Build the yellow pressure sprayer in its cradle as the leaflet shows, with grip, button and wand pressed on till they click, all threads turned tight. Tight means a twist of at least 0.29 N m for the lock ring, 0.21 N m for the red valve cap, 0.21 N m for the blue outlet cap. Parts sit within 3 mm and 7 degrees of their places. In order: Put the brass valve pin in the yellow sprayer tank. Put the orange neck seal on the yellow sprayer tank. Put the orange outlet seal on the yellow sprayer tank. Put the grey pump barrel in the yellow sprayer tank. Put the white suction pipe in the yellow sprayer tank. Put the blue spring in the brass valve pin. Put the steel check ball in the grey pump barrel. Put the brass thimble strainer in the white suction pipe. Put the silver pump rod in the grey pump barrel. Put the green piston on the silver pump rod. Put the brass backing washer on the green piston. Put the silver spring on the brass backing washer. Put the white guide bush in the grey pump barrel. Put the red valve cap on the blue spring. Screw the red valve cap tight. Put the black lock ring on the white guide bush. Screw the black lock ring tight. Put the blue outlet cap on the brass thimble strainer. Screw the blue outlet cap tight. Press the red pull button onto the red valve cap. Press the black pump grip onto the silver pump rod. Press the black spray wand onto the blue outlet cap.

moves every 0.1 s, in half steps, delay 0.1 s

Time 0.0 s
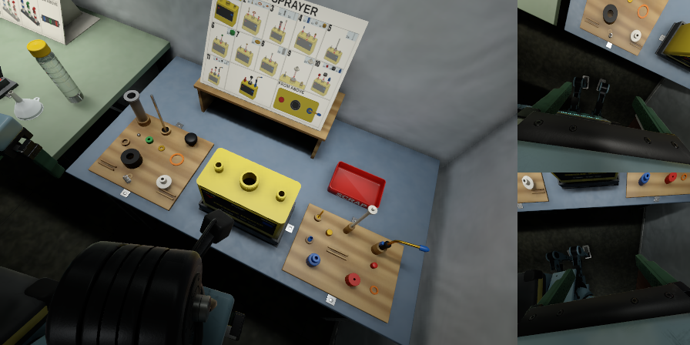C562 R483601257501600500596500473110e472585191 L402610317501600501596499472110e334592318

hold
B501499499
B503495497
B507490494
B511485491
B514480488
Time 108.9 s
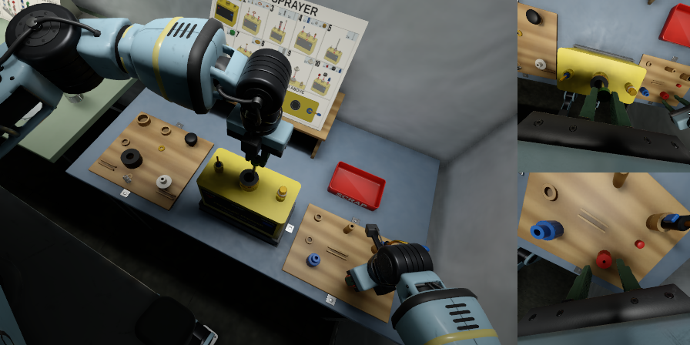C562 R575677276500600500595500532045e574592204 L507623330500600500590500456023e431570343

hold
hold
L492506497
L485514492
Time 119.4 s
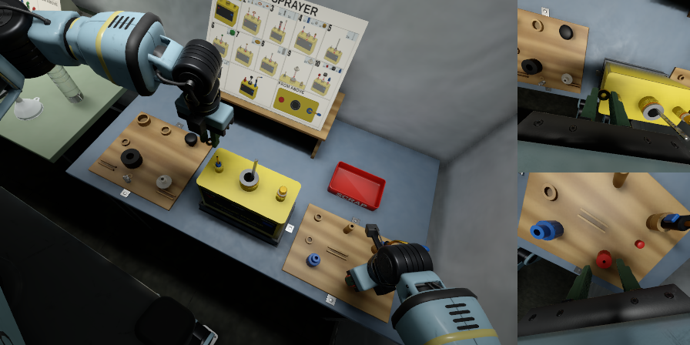C562 R575677276500600500595500532045e574592204 L481632347500600500590500456021e405576357

L568434459
L567434457e568462462
L564438460e566462456
L558446466
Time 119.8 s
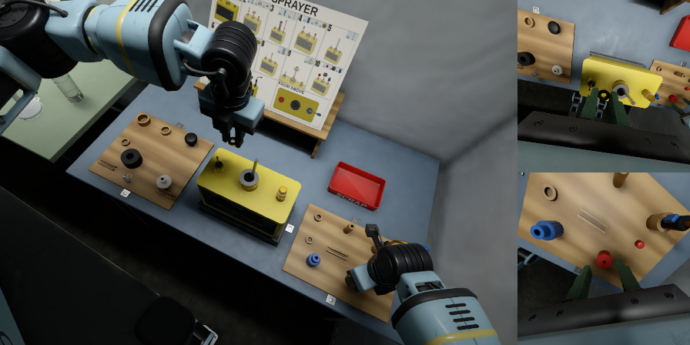C562 R575677276500600500595500532045e574592205 L496618338500600500590500456021e420568349

L548462472
L533488480
L520516487
L509532495
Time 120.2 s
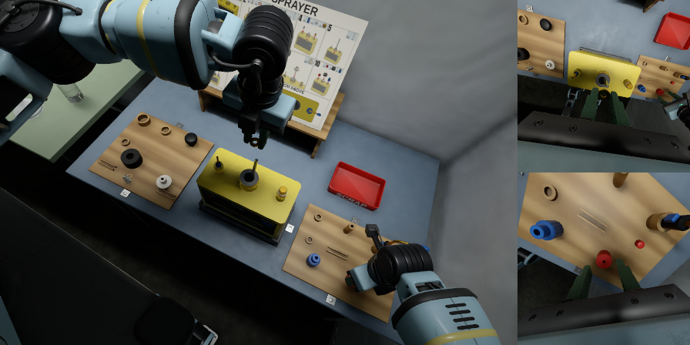C562 R575677276500600500595500532045e574592205 L506610332500600500590500456021e430564341

L504532499
L501520501
hold
hold
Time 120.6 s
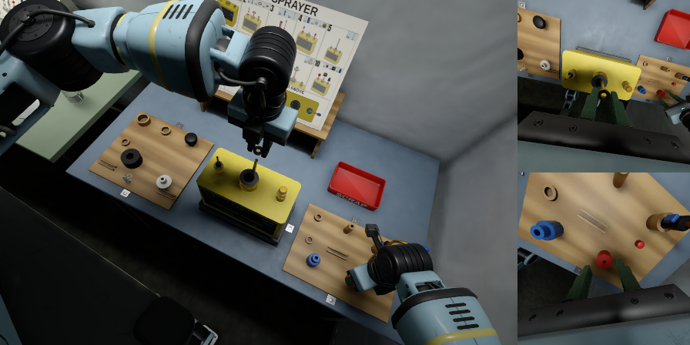C562 R575677276500600500595500532045e574592205 L507615331500600500590500456021e431567341

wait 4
L499502499
L499506499
L500510497
L500512497
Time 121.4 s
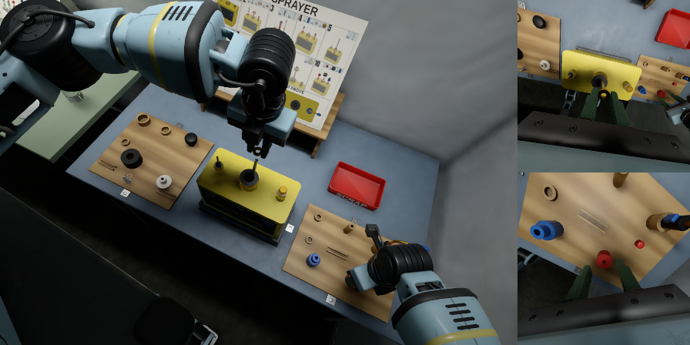C562 R575677276500600500595500532045e574592205 L507616331500600500590500456021e431567342

L499512496
L497510497
L499510496
L500510497
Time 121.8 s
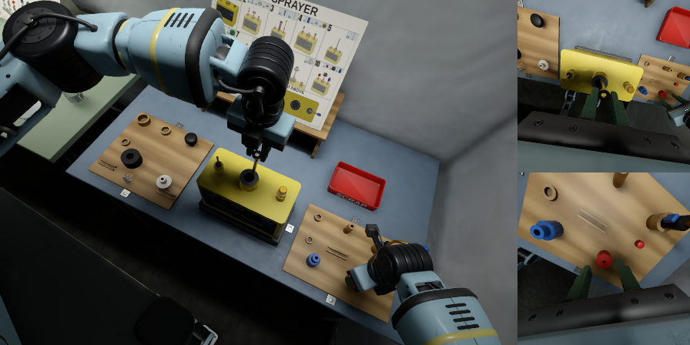C562 R575677276500600500595500532045e574592205 L507619330500600500590500456021e431569342

L500510497
L499510496
L499512499
L500512500
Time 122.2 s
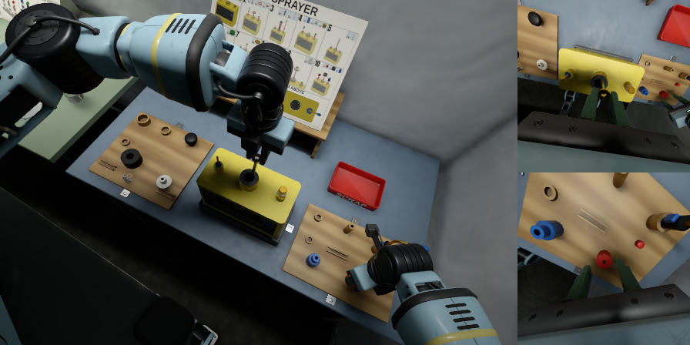C562 R575677276500600500595500532045e574592205 L507620330500600500590500456021e431570342

L500510500
L500510500
L500508500
L500504500
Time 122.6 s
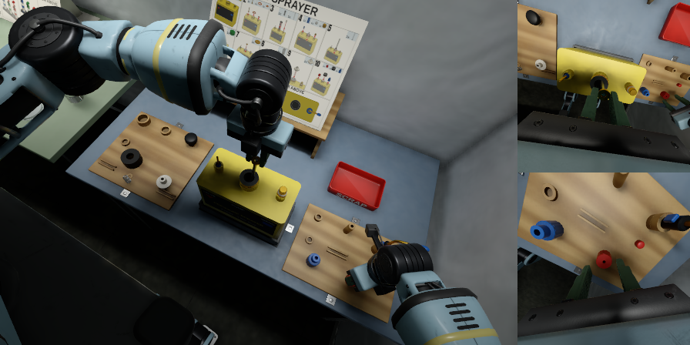C562 R575677276500600500595500532045e574592205 L507623330500600500590500456021e431571343

hold
hold
L492508497
L483518491
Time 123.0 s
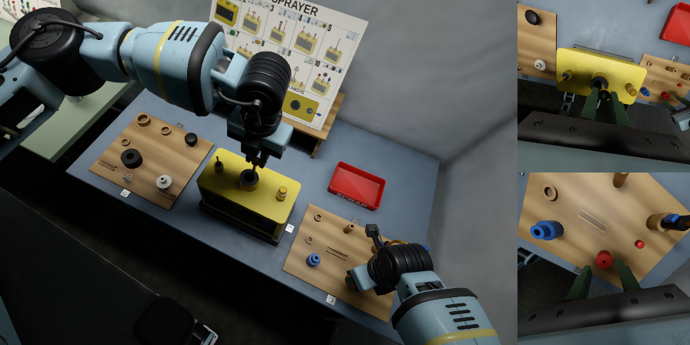C562 R575677276500600500595500532045e574592205 L507624329500600500590500456021e431571343

L482528492
L486536494
L493546495
L499550499
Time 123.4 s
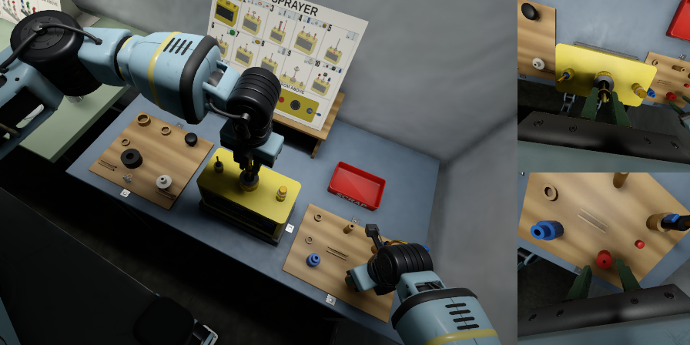C562 R575677276500600500595500532045e574592205 L503631328500600500590500455021e428574345

L500542500
L500528500
L500514500
hold
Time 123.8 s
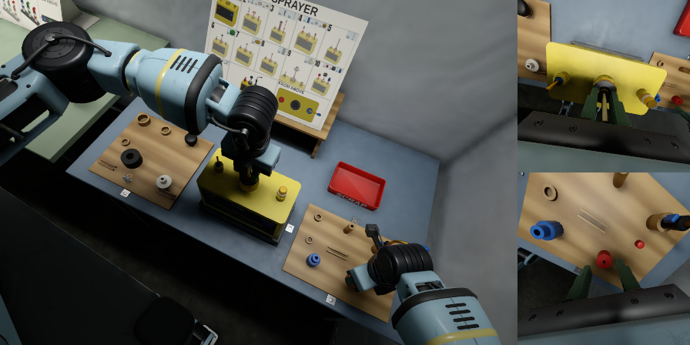C562 R575677276500600500595500532045e574592205 L503639328500600500590500455021e429578346

L500500500
hold
L500500500500500500512
hold
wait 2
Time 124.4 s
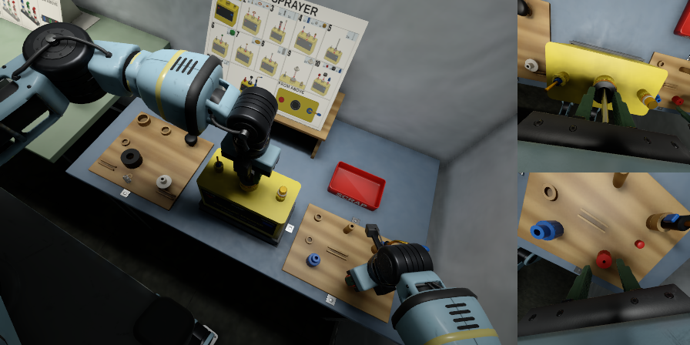C562 R575677276500600500595500532045e574592205 L503639328500600500590500456033e429579346

hold
hold
hold
hold
L500484500
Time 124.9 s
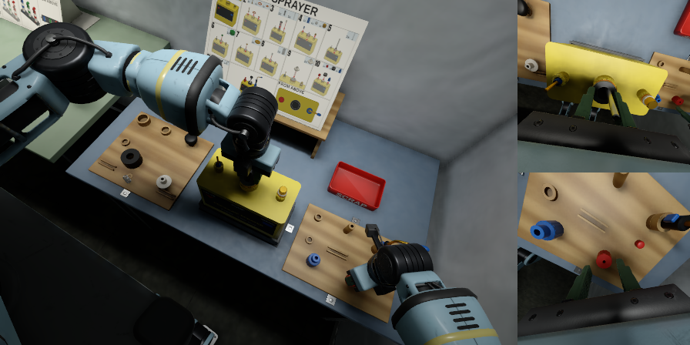C562 R575677276500600500595500532045e574592205 L503639328500600500590500456033e429579346

L500464500
L499438501e499462496
L499422501e495452494
L499418501
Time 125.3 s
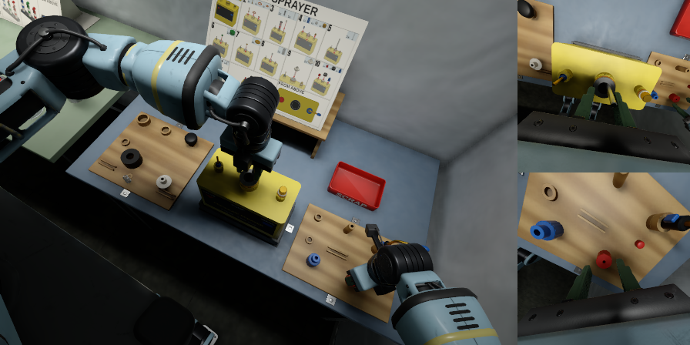C562 R575677276500600500595500532045e574592205 L503631328500600500590500455033e428574346

L493430501500500500497
L477458505
L459490508
L439518513
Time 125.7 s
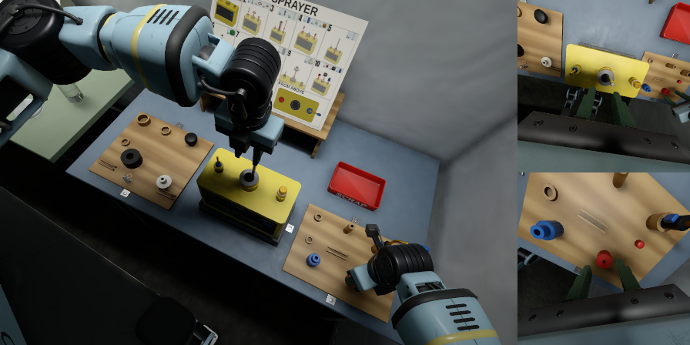C562 R575677276500600501595500532045e574592204 L501617328501600500590499455030e426567345

L423536517
L413546518499498501500
L410548518
L409548519e415518529
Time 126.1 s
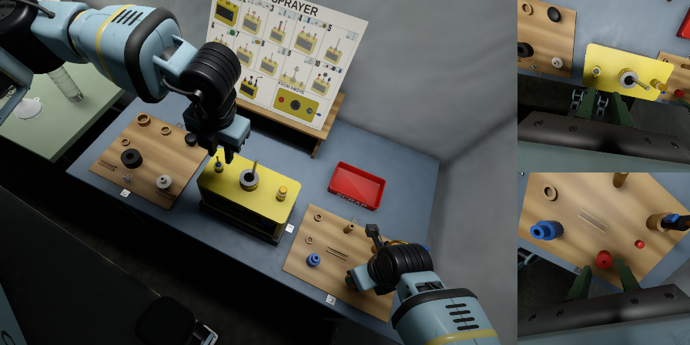C562 R575677276500600501595500532045e574592204 L485623332501600500590499456030e411570353

L409548519
L407548517
L410548518
L410548518
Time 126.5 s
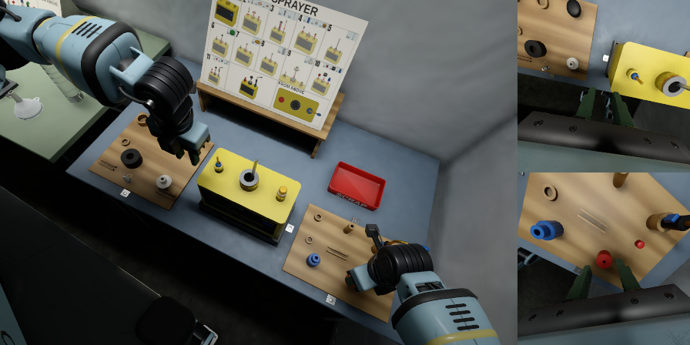C562 R575677276500600501595500532045e574592204 L466634336501600500590499456030e392575359

L410548518
L409548519e408520495
L409546519
L410546518
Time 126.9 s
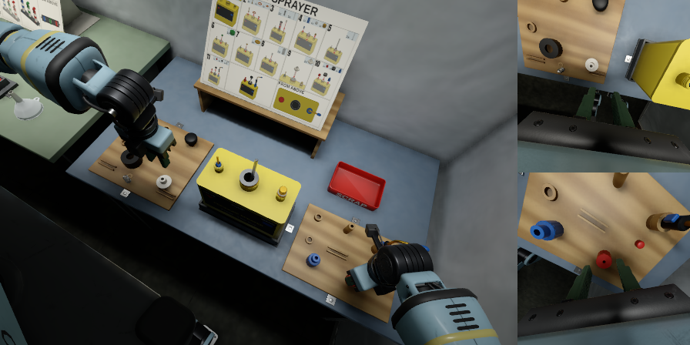C562 R575677276500600501595500532045e574592204 L446645340500600500590500456030e372581360

L410548518
L409548519
L410548518
L422554515
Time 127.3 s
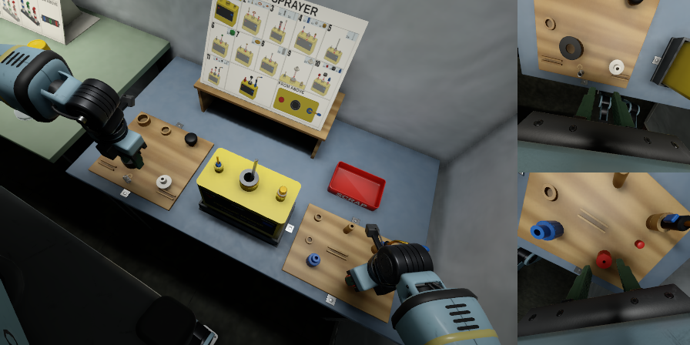C562 R575677276500600501595500532045e574592204 L426655344500600500590500456030e351586355

L436562513e445518469
L457566510e470516482
L476566506
L489554502
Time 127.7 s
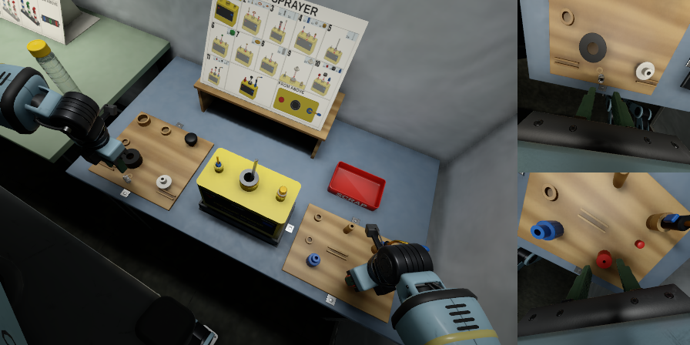C562 R575677276500600501595500532045e574592204 L412668347500600500590500456030e338591349

L497538500
L501520499
hold
hold
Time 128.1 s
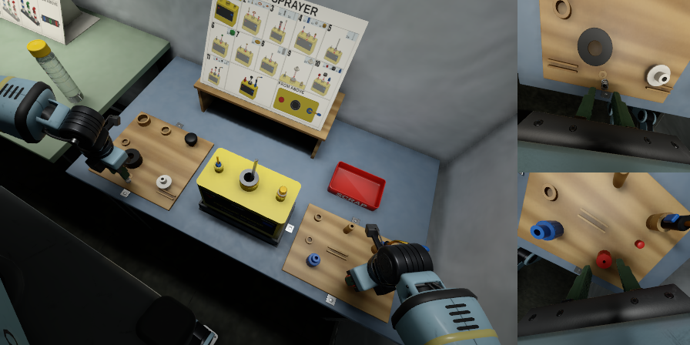C562 R575677276500600500595500532045e574592204 L411677347500600500590500456030e339594349

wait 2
L503510503
L504522504
L504532502500502500500
L503534500
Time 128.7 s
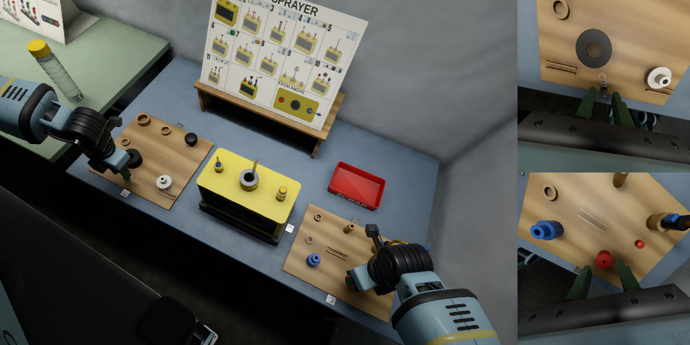C562 R575677276500600500595500532045e574592204 L411679348500600500590500456030e340595349

L501530501
L500522500
L500512500
hold
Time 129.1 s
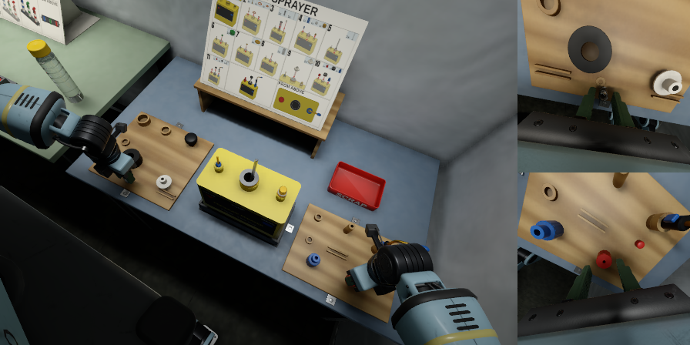C562 R575677276500600500595500532045e574592204 L411685348500600500589500455030e342598350

hold
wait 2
L500500500499500499483
hold
L500500500500500500500
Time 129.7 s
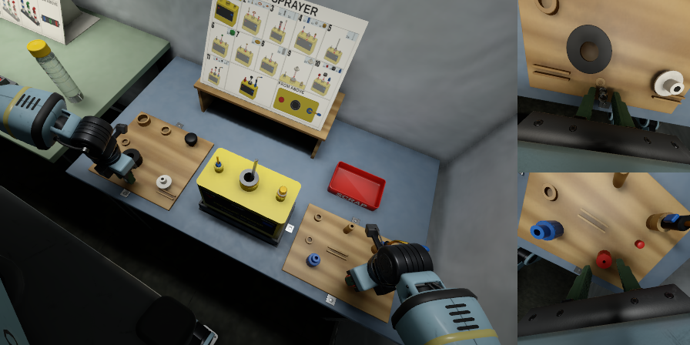C562 R575677276500600500595500532045e574592204 L411686348500600500589500455029e342598350

hold
L500500500
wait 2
L500482500
L504464499
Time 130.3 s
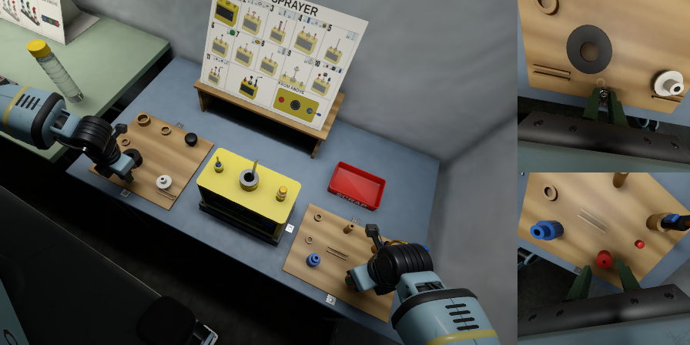C562 R575677276500600500595500532045e574592204 L411686348500600500589500455016e342598350

L521444497e510476507
L541432495e528470518
L563430491
L576434488
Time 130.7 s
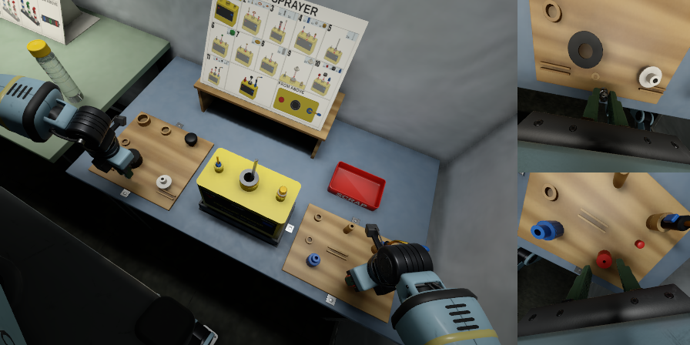C562 R575677276500600501595500532045e574592204 L416675347501600500589500455016e344594351

L583436486
L584436488
L585436487
L584436485e583466519
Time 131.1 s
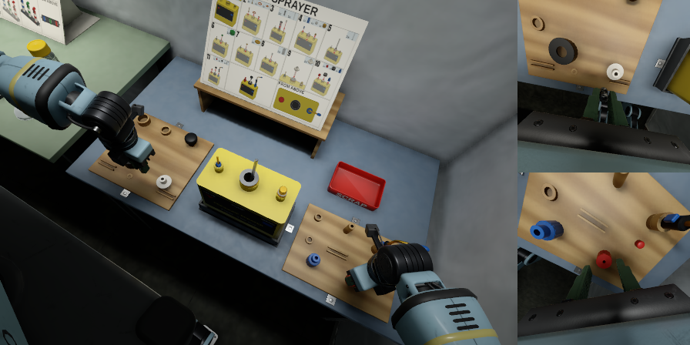C562 R575677276500600500595500532045e574592204 L433661344500600500590500455016e359589358

L583436486
L584434488
L583436486
L583436486
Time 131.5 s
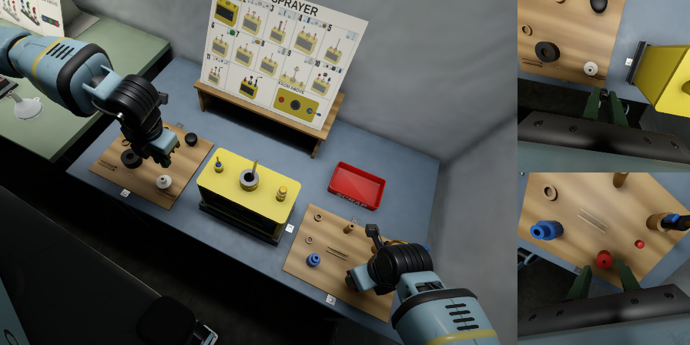C562 R575677276500600500595500532045e574592204 L451646341500600499589499455016e377582361

L583436486
L584436488e584460485
L584436488501498501500
L584436488
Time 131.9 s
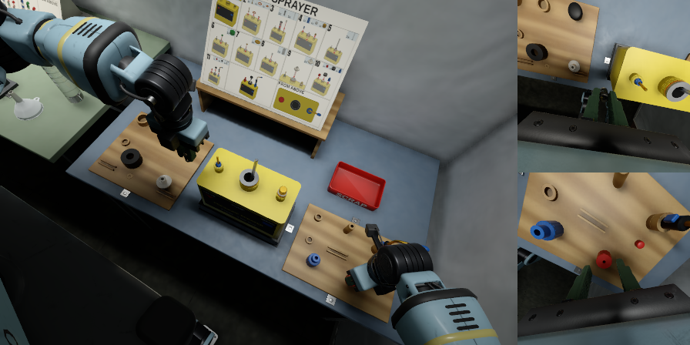C562 R575677276500600500595500532045e574592204 L469632338500600499590500455016e395575359

L583436486
L583436486
L583436486
L581438488
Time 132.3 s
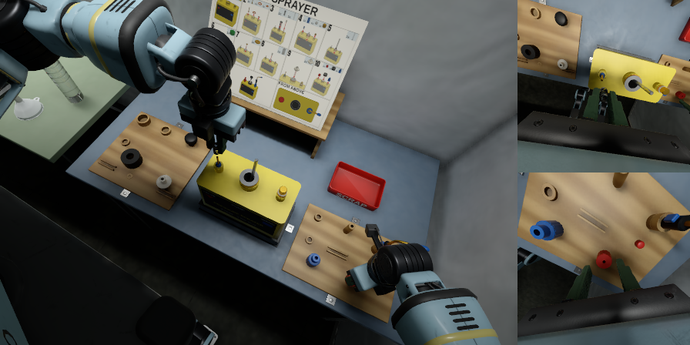C562 R575677276500600500595500532045e574592204 L488618335499600500590500456016e413568352

L574446489
L563458488500500497500
L544488492
L527514497
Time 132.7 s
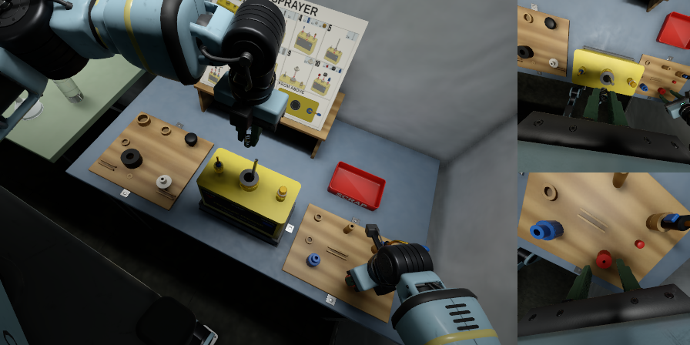C562 R575677276500600500595500532045e574592204 L504606332500600499590500456016e428563342

L514532501
L506532500
L500520500
hold
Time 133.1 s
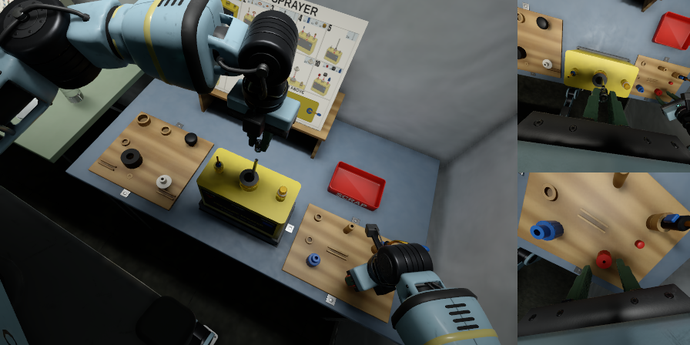C562 R575677276500600500595500532045e574592204 L508611331500600500590499456016e431566341

hold
hold
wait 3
L500504500
L500506497
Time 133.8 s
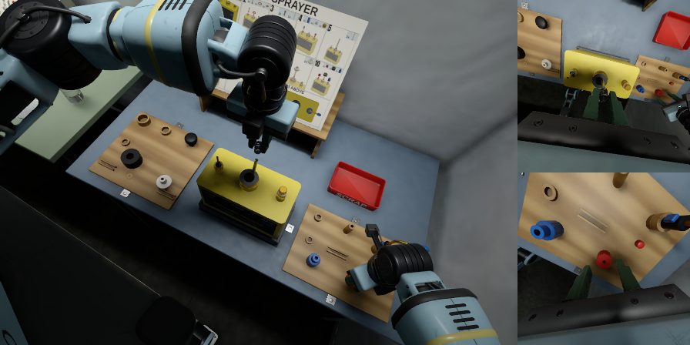C562 R575677276500600500595500532045e574592204 L507612331501600500590499456016e431566341

L500510497
L500510497
L499510499
L499508499
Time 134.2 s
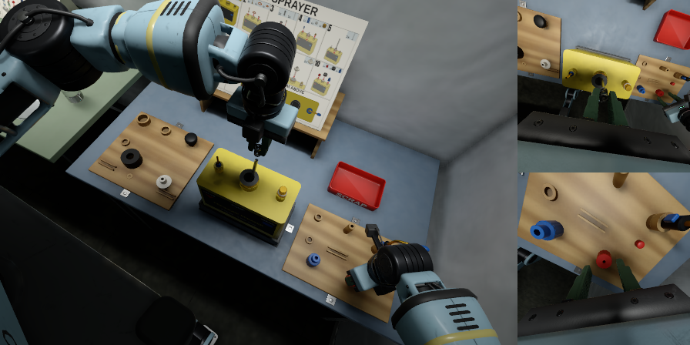C562 R575677276500600500595500532045e574592204 L507614331501600500590499456016e431567342

L500510497
L499510496
L499510496
L499510499
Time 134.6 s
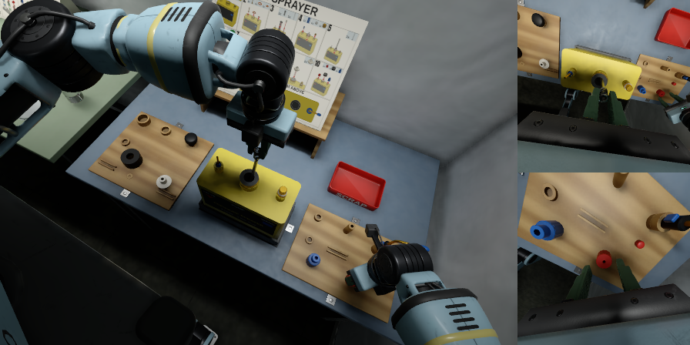C562 R575677276500600500595500532045e574592204 L507616330501600500590499456016e431568342

L500510497
L500510497
L500510500
L500510500
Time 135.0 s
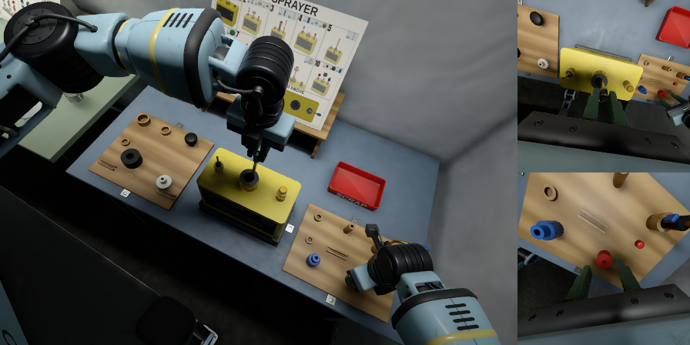C562 R575677276500600500595500532045e574592204 L507618330500600500590499456016e431569342

L500508500
L500508500
L500508500
Le501494499
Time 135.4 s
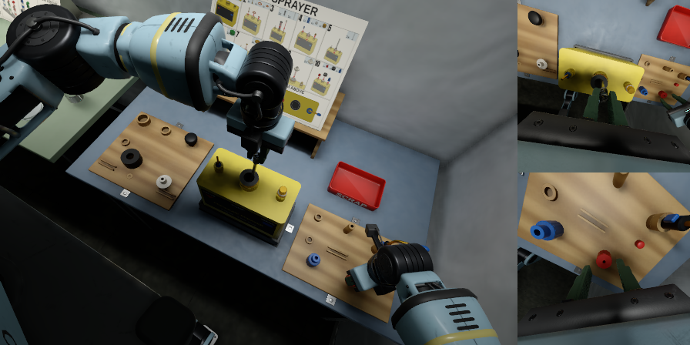C562 R575677276500600500595500532045e574592204 L507620330501600500590499456016e431570343

hold
hold
hold
L492510497
